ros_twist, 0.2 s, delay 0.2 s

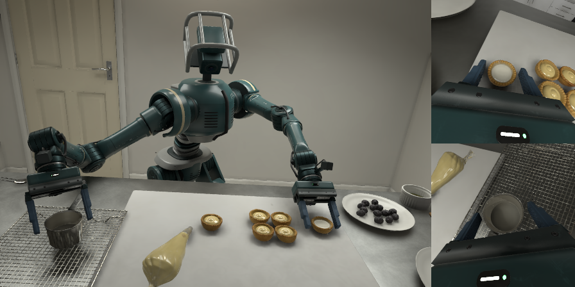R 313 -711 969, 70 -14 -70, -17 -98 2, 100. L 699 -194 934, 67 -57 -49, -65 -76 0, 72. Camera 968 -914 1418, -64 68 -36, 71 70 6

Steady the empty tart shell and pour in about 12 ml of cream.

right_twist: {linear: {x: -0.025, y: 0.004, z: 0.057}, angular: {x: 0.00, y: 0.00, z: 0.00}}
right_gripper: {position: 0.100}
left_twist: {linear: {x: -0.060, y: 0.051, z: 0.131}, angular: {x: 0.00, y: 0.00, z: 0.00}}
left_gripper: {position: 0.072}
